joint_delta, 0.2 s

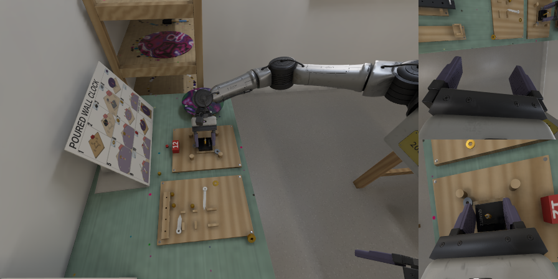R joints 71 44 -78 55 -57 73 -85, 648 -325 36, 5 68 -73, 100 -8 0, 55. L joints 70 52 -46 128 81 -88 -129, 466 191 274, 43 -39 -81, -35 -90 25, 94. Torso joints 342. Base. Camera 719 145 659, -11 -61 -79, -98 18 1

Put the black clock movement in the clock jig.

R515505489517481501524490 B500500500
